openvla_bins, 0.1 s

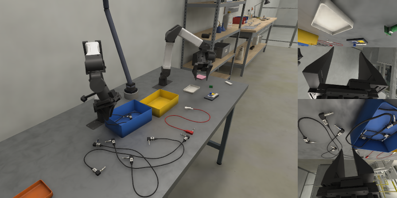R -191 82 885, 40 85 33, 27 -45 85, 28. L 379 -145 1376, -4 92 -38, 100 3 -2, 75. Camera 1474, -1 -88 -48

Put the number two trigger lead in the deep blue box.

128 128 128 128 128 128 96 128 128 128 128 128 128 255
